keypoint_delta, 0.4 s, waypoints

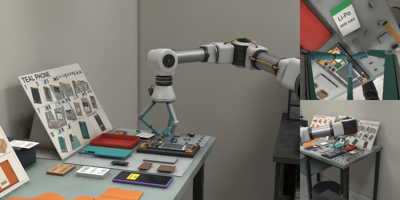R 46 464 1606, -1 100 -4, 100 2 5, 16, tips 0 -14 168, 13 7 168, -12 7 168. Base. Camera 476, 0 19 98, 100 0 0

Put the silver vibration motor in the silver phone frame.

R534500523513501538491499470t500501500i500500500m500500500 B500500500
